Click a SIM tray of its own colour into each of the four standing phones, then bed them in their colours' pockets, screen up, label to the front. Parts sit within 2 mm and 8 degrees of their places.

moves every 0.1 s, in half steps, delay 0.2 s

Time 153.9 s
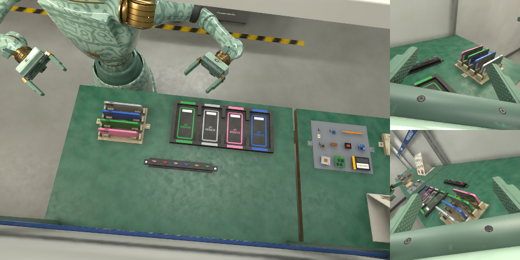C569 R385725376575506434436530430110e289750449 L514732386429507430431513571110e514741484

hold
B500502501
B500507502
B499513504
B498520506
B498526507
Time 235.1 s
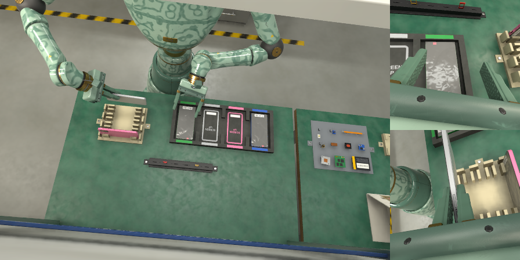C569 R441745374566575505491515402009e368694436 L505759367470561427407498537084e591721425

R562506485534502510500 L490472512479530494500
R562506485532504511500 L492474514480530491514
R563506487532504511500 L493478516480530491500
R563506487532502511500 L493480516480530491500
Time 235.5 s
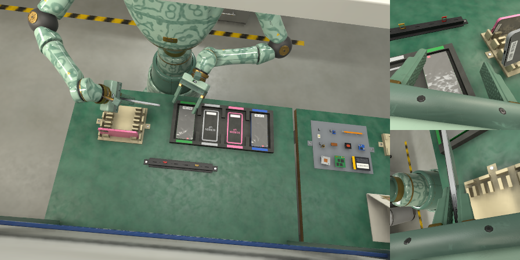C569 R457747370560576526486542410009e384697416 L503752370455551426419513558084e598715422

R562506485532502511500 L492482514481528493500
R562504485532504511500 L491484516481530493500
R556504486530504509500 L493486516480530491500
R549502487526502508500 L493488517480530491500
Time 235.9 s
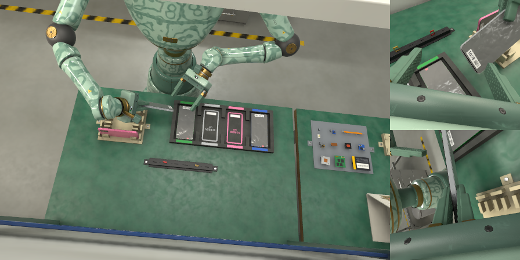C569 R471749367555571544480562425009e402696402 L501748374442543431435527571098e603709420

R533502492517502505500 L491490518480528491500
R520500497511502504500 L493492516480528491500
R508498499 L491494518480530491500
R502498500 L493494517480530491500
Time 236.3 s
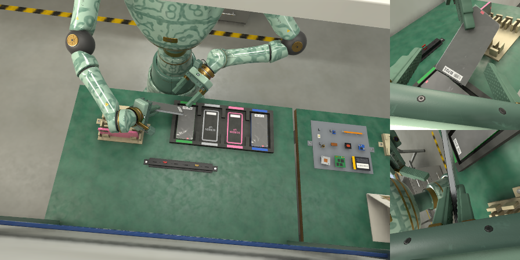C569 R479749365552566554476572435009e415694397 L499746377432538438452541578098e606705419

L495494517481528493500
L495494515483526493500
L494496511487520494500
L497498507493512497500
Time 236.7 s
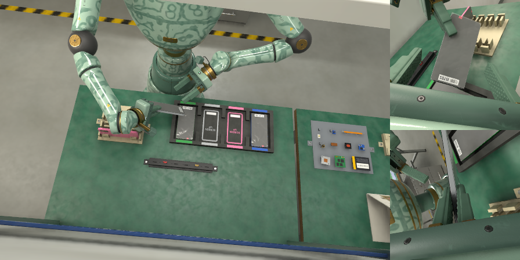C569 R479749365552566554475572435009e418694397 L498745381420533450475557578098e609700418

L499498504498506498500
hold
hold
hold
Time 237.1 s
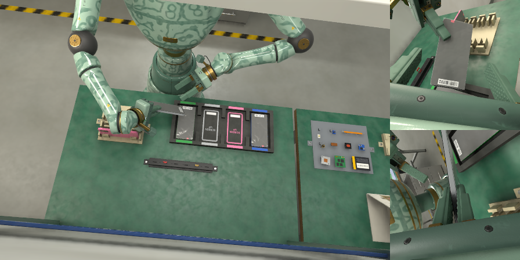C569 R479749365552566554475572435009e418694397 L497744382418533454480560578098e609699417

L491504495
L482508489500498500500
L472516481
L463522476
L461522474498498502500
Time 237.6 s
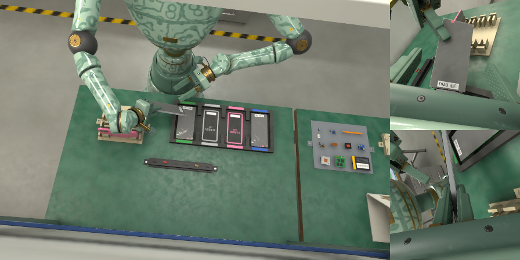C569 R479749365552566554475572435009e418694397 L495746380418533453480560578098e606702415

L465520476
L470518479
L475514482
L479512485
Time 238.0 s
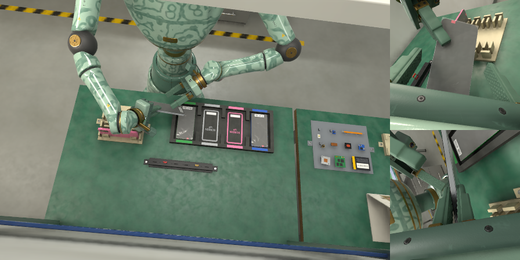C569 R479749365552566554475572435009e418694397 L487750375418532452478560577098e599707412

L486508490
L493504495
hold
hold
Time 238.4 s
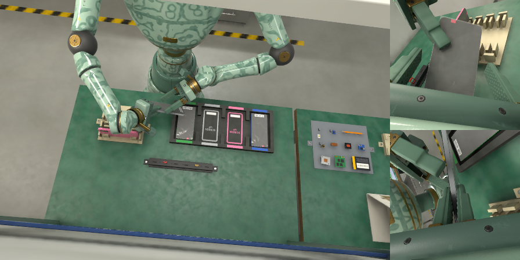C569 R479749365552566554475572435009e418694397 L482753371418532452478560577098e594709409

L500498502500500500460
L500498502500500500460
L500500502500500500460
L500500500500500500490
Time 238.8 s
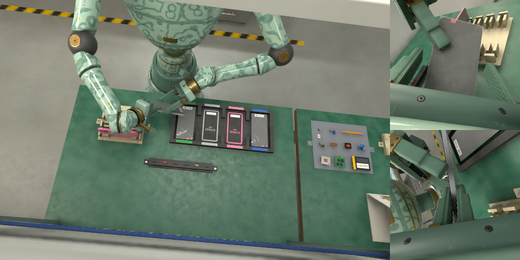C569 R479749365552566554475572435009e418694397 L482753371418532452478560577074e594709409

L500500500500500500490
L500498500500500500490
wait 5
R500498502500500500524
hold
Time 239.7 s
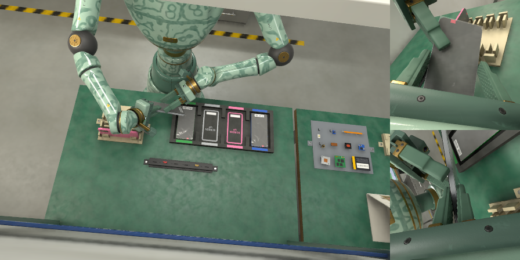C569 R479749365552566554475572435009e418694397 L482753371418532452479560577074e594709409

hold
hold
R497496496
R494488487
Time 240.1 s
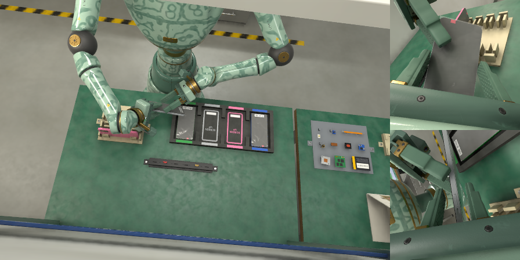C569 R479749365552566554475572435033e417694397 L482753371418532452479560577074e594709409

R490476475 L502500502502498500500
R486464466 L508500499504494501500
R478468467493498497500 L518500497507488503500
R472486477487498496500 L528502495511482504500
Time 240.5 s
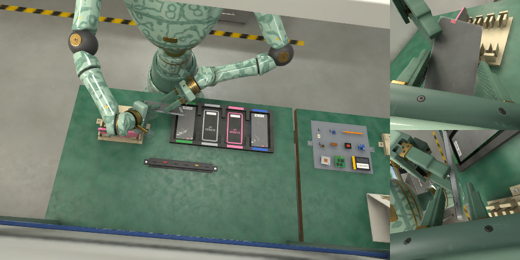C569 R477744359552566554475572436033e420689394 L483754371419533451477559578074e594709409

R467500486483500495500 L532504494513476504500
R464506490479500494500 L537504491515472505500
R464508492479498494500 L541506491517470505500
R464508492479498494500 L541506491517470505500
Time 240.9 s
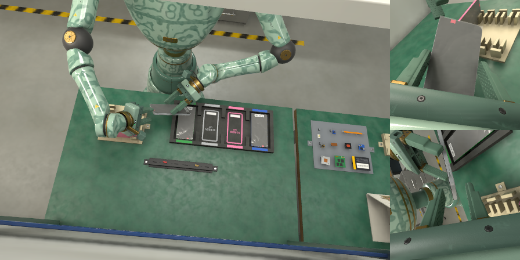C569 R470743355554570546479564427033e412689395 L490755369428536441461549578074e597710414

R464508490479498494500e457516522 L541504491516470507500
R464510490479498494500 L541506491516470507500
R464510492479498494496 L541508493517470505500
R464508492478498492500 L541510493517472505500
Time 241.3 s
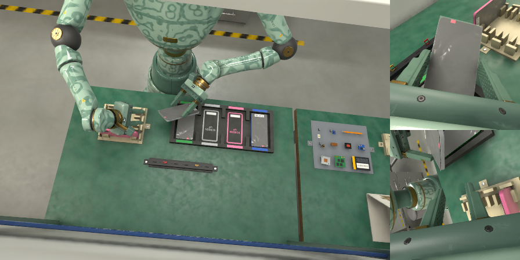C569 R462745353557574534483552416033e403692400 L499756367441541431442537572074e600712419

R464508492478498492500 L541510493517472505500
R464508492481498493500 L541510493517470505500
R464508490481498493500 L541514493517470507500
R466506490479498494500 L541514493516470507500
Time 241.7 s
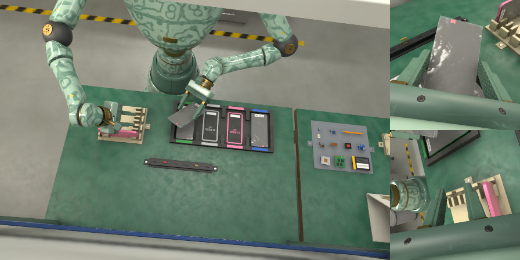C569 R454747351561576523487538409029e394693405 L509759365455550426425525561074e601712423

R464508492479500494500 L544516494517470505500
R464508492479500494500 L542518495517470505500
R464506490478498492500 L542518495517470505500
R464506490478498492500 L542520497517470505500
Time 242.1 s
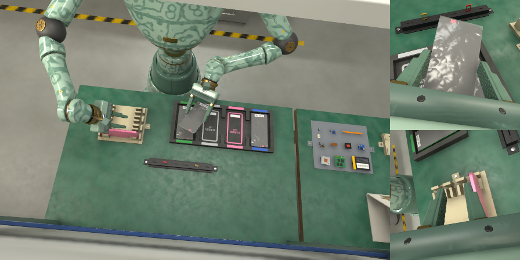C569 R445749349564576511489523403029e388695411 L518763363470558424412514545074e602713426

R464508490479498494500 L544520494517470505500
R466506492479498494500 L542520495517470505500
R470506493481500495500 L540520497515472505500
R477504494485500497500 L536520498515474505500
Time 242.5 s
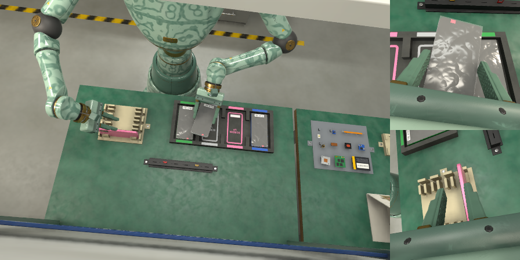C569 R437751346569573500492507401029e383697416 L528768362485568428403505525074e602715428

R487502496 L528516499513480504500
R496500499498500498500 L518508499509488503500
L510504500504492501500
hold
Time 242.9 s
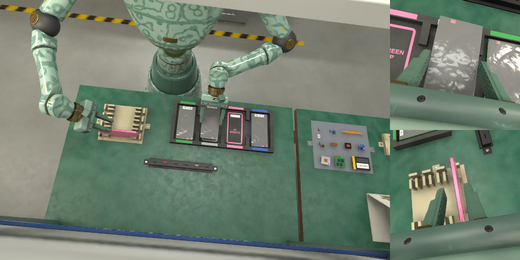C569 R434751345570571495492501400029e382698418 L534772362493574433401500511074e602715429

hold
hold
R496510503 L500504500
R490522504 L500512500498500500500
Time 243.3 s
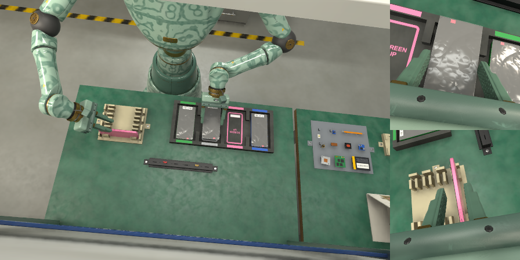C569 R434751345570571495492500400029e382698418 L534772362495575434400500508074e601715429

R487536504 L500520500
R485548505 L500526500
R490548504 L502526500
R496542501 L500522502
